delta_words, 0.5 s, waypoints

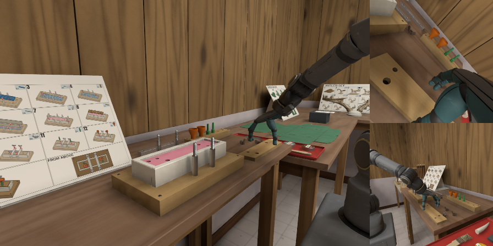R 272 199 729, 0 100 0, -74 0 67, 71, tips 12 -2 104, 20 81 106, 5 81 106. Base. Camera 238, 0 18 98, 100 1 0

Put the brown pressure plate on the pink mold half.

R left 1 down 26 tipaway 0 open 1t500500501i500500500m500500500 B500500500
